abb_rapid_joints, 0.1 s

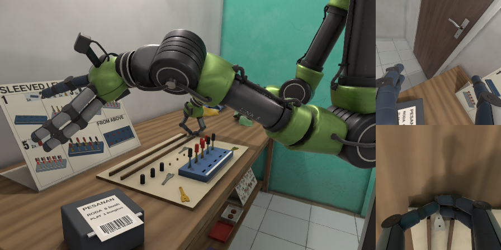R joints 6 11 83 10 -55 164, 603 -259 9, 0 0 -100, -99 -12 0, 0, tips 0 -8 129, 12 8 131, -12 8 130. L joints 36 -12 128 46 -48 85, 509 474 261, 65 57 -50, 75 -58 32, 126, tips 0 75 145, 12 -74 147, -12 -74 147. Torso joints 647. Base. Camera 109 739 364, 44 -86 -27, -88 -47 4
T_ROB_R: MoveAbsJ [6.0,11.1,82.6,10.3,-54.8,164.2], vmax, fine, tool0;
T_ROB_R: g_MoveTo 0.0;
T_ROB_R: Set_thumb [0.0,-8.4,128.5];
T_ROB_R: Set_index [11.5,7.9,130.7];
T_ROB_R: Set_middle [-11.5,8.5,130.2];
T_ROB_L: MoveAbsJ [36.3,-12.0,128.0,45.6,-48.2,84.7], vmax, fine, tool0;
T_ROB_L: g_MoveTo 126.1;
T_ROB_L: Set_thumb [0.0,75.2,145.4];
T_ROB_L: Set_index [11.5,-74.0,146.6];
T_ROB_L: Set_middle [-11.5,-74.1,146.5];
Set_torso [646.7];
Set_base [0.0,0.0,0.0];

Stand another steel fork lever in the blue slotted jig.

T_ROB_R: MoveAbsJ [5.8,11.1,83.8,10.0,-55.8,164.6], vmax, fine, tool0;
T_ROB_R: Set_thumb [0.0,-3.4,126.5];
T_ROB_R: Set_index [11.5,3.7,128.8];
T_ROB_R: Set_middle [-11.5,5.3,128.4];
T_ROB_L: MoveAbsJ [36.3,-12.0,128.1,45.6,-48.2,84.7], vmax, fine, tool0;
T_ROB_L: Set_index [11.5,-74.1,146.5];
Set_base [0.2,-0.1,0.0];
